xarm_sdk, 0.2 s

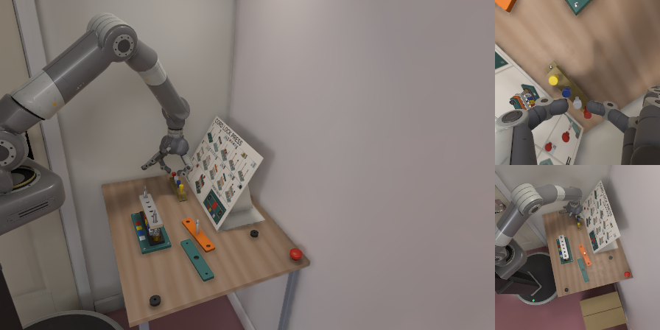R 623 -35 869, -2 4 -100, -29 96 4, 28, tips 0 -27 158, 30 122 160, 0 25 160, -30 118 163. Base. Camera -228 -884 1543, 77 45 -46, 54 -84 9
arm.set_servo_cartesian([622.7, -35.3, 868.6, 177.6, -0.7, -163.1])
arm.set_gripper_position(159)
arm.move_thumb(0.0, -27.0, 157.7)
arm.move_index(30.3, 121.6, 159.8)
arm.move_middle(0.0, 24.8, 160.0)
arm.move_ring(-30.3, 117.9, 163.0)
base.move(0.0, 0.0, 0.0)

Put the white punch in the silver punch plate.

arm.set_servo_cartesian([639.7, -25.8, 864.4, 177.3, -0.3, -153.1])
arm.set_gripper_position(158)
arm.move_thumb(0.0, -26.4, 157.7)
arm.move_index(30.3, 124.6, 156.8)
arm.move_middle(0.0, 24.4, 160.1)
arm.move_ring(-30.3, 122.1, 159.6)
